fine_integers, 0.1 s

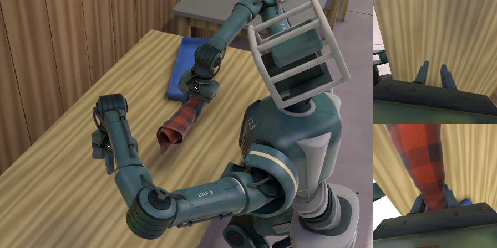R 362 -103 128, 22 0 -97, 97 -5 22, 40. L 408 276 164, 0 1 -100, 99 -14 0, 30. Base. Camera -130 1099 1093, 30 -72 -62, -92 -40 2
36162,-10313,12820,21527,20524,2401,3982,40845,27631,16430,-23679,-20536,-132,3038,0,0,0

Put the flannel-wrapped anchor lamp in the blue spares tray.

37146,-16005,12816,21018,20937,2557,2988,40802,27629,16448,-23667,-20517,-165,3038,-9,-1,0
